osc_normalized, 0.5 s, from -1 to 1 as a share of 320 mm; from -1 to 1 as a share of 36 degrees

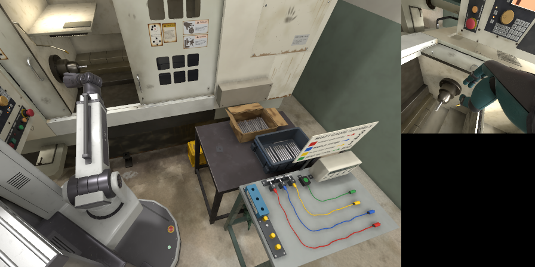R 432 534 392, 60 70 -39, -75 66 1, 26, tips 15 27 122, 23 67 123, 7 68 123, -9 31 78, -18 32 70. Base. Camera -46 -477 1020, 58 28 -76, 47 -88 3

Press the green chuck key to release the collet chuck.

[-0.287, 0.004, -0.080, 0.082, 0.371, 0.595, 0.44, 0.000, 0.000, 0.000, 0.000, 0.004, -0.001, 0.000, 0.000, 0.000, 0.000, 0.000, 0.000, 0.000, 0.000, 0.000, -0.001, 0.001, 0.000]
